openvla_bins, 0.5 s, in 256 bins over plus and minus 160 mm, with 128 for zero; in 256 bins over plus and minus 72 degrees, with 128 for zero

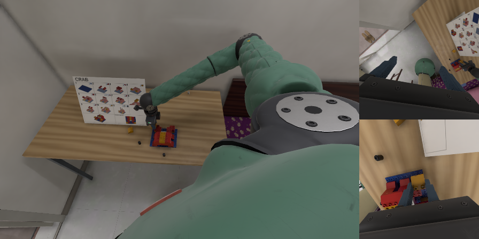R -153 32 909, 0 57 82, 5 -82 57, 30. L -674 -65 330, -1 58 82, 78 -51 37, 110. Head -39 54. Camera 1550, 1 -58 -82

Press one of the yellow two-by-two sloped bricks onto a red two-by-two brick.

130 129 129 128 128 128 3 128 128 128 128 128 128 255 128 128
